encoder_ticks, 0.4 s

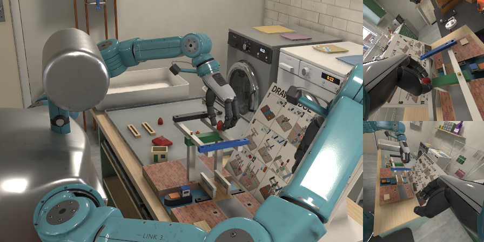R joints 123 56 -68 77 123 -96 -1, 507 -275 293, -27 27 -93, 71 71 0, 32, tips 15 23 124, 21 70 125, 4 70 125. L joints 130 43 -96 91 119 -67 -17, 556 143 189, -1 1 -100, -44 90 1, 22, tips 15 -28 124, 22 -66 125, 4 -66 125. Torso joints 181. Base. Camera 45 -857 673, 34 85 -39, 93 -37 1
3452,2680,1276,2920,3446,952,2037,32,15,23,124,21,70,125,4,70,125,3529,2539,960,3079,3402,1287,1860,22,15,-28,124,22,-66,125,4,-66,125,181,0,0,2048

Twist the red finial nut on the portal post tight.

3454,2679,1277,2919,3446,950,2038,32,15,24,124,21,70,125,4,70,125,3698,2508,805,3261,3105,1307,2640,23,15,-28,124,22,-66,125,4,-65,125,179,0,0,2048
